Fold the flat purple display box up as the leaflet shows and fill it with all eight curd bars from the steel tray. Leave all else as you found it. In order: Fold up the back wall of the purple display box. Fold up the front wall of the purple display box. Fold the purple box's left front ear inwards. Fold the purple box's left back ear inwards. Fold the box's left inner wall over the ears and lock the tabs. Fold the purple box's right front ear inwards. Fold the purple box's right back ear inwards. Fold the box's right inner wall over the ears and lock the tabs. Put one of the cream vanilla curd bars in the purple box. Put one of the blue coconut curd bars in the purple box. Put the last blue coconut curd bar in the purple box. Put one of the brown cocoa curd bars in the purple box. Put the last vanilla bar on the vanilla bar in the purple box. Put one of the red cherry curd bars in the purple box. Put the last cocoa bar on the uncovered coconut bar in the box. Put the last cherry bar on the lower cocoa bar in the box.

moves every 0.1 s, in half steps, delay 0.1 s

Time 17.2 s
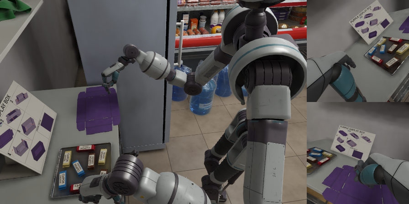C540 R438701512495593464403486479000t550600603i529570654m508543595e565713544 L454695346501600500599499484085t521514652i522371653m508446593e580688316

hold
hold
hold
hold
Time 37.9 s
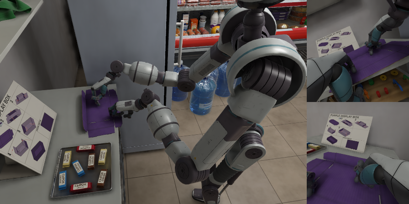C540 R417733523498589454403487479000t550600603i529568653m508543595e553708546 L450740499462591514592536517032t524478637i524406638m508446593e542717391

R501536498i503508503 L470500494
Ri503506503 L472496494
Ri502504502 L476488496500502491500
Ri501504502 L480482500502504481500
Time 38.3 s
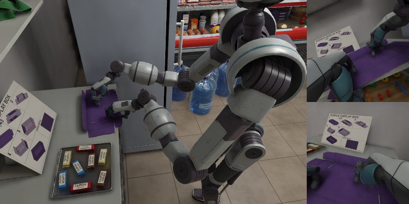C540 R417733523498589454403487479000t551599603i531567653m508543595e553708546 L445739498462592514592535517032t524478637i524406638m508446593e540716391

Ri500505502 L482478501504508476500e466482498
Ri498505502 L482482501507512475500
Ri498505502 L479482498509512475500
Ri498505502 L477482497511512474500
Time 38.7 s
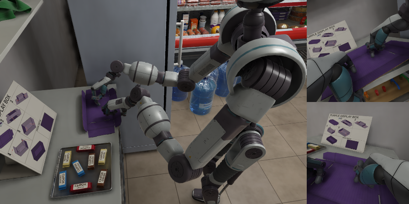C540 R417733523498589454403487479000t551599603i529567653m508543595e553708546 L443735498478596518597520511033t523479637i524406638m508446593e534713391

Ri499506502 L473480497508508482500t500498499
Ri500507503 L467474495504504491500
Ri502508503 L466476492502496496500t500498498
Ri503508503 L461478490501490498500t500498498
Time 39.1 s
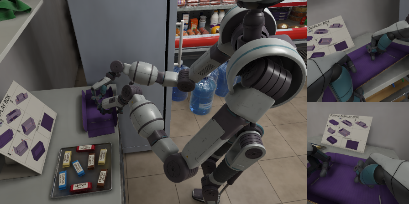C540 R417733522498589454403487479000t550599603i529567653m508543595e553708546 L439730497489597523599510508033t524479637i524406638m508446593e529710390

Ri503510503 L464486489501482498500
Ri504511504 L464494487498478499500
Ri503511503 L466504487496476498500e488494528
Ri502511503 L467510490494476499500e485494530
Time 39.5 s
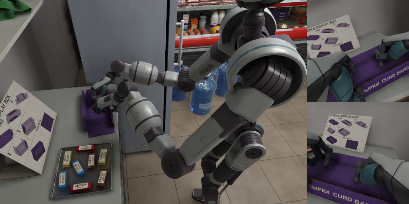C540 R417733523498589454403487479000t551599603i531568654m508543595e553708546 L432727495486597522598509520032t524478636i524406638m508446593e527709394

Ri500512503 L469518491492480499500
Rt497501499i498511503 L473528492492490499500t499498500
Ri497510503 L477526497493496497500
Ri497509503 L482524496494500498500
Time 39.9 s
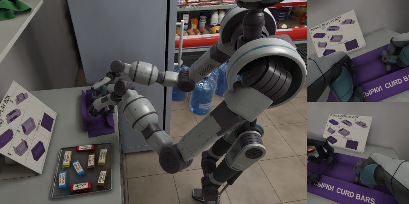C540 R417733523498589454403487479000t551600603i530568654m508543595e553708546 L427730493485598516595510531032t524478636i524406638m508446593e524708399

Ri499508503 L486520498
Ri501507503
Rt497500500i503508503 Lt498499501
Ri503508503
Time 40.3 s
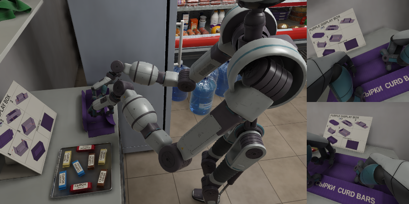C540 R418733523498589454403487479000t550600603i529569654m508543595e553708546 L427731493486598514595509530032t524478635i524406638m508446593e524707400

Ri504509503
Ri504510503 L493514497t495501505i499498503
Rt497501499i503511503 L504508495496502498500t498506512i498495509
Rt497501499i502512503 L519500491493504495500t496509515i498492514
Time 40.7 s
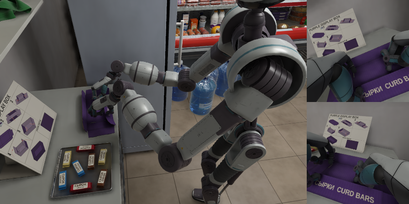C540 R418733523498589454403487479000t551599604i531569655m508543595e553708546 L427730493486598514595509530033t523478638i523404640m508446593e523707400

Rt497501499i500513503 L529494489492504492500t496507513i498491512
Ri499513503 L535486489493504491500t496504507i500493507
Ri498514503 L544480484494506489500t498502503e502498479
Ri498513503 L551482474497506488500t504500500e507500468
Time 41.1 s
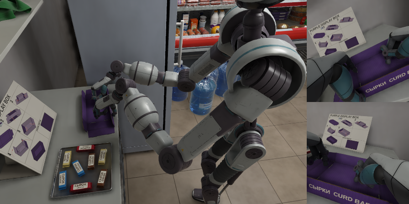C540 R417733523498589454403487479000t550600603i530568654m508543595e553708546 L434728490492599510596505528049t518488653i521393654m508446593e524708399

L544496458500504491500t505503500i500499500
Ri500511503 L529514447504504495500t502504500
Ri502510503 L504524450505502498500
Ri503509503 L474524458505500498500
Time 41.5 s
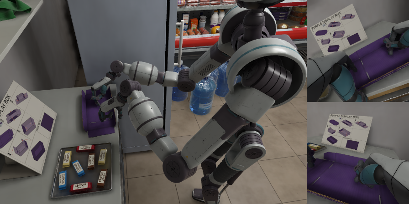C540 R417733523498589454403487478000t550600603i529568653m508543595e553708546 L443727481496599511597501525052t522491653i522392655m508446593e528709390

Ri503507503 L442518473504500500500
Ri503505503 L422512488506500501500e473484497
Ri502505502 L421504522510500502500e466482522
Ri502506502 L429504552512500503500
